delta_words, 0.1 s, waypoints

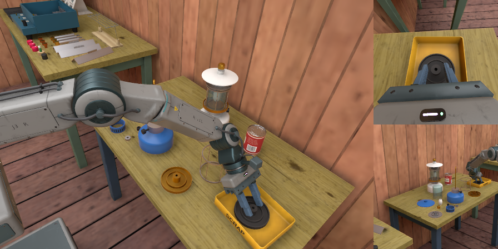R 227 625 403, 44 74 -50, -75 -1 -66, 40. Base. Camera 661, 3 63 78, 100 -5 0

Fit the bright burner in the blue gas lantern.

R left 1 up 8 away 1 B501500500
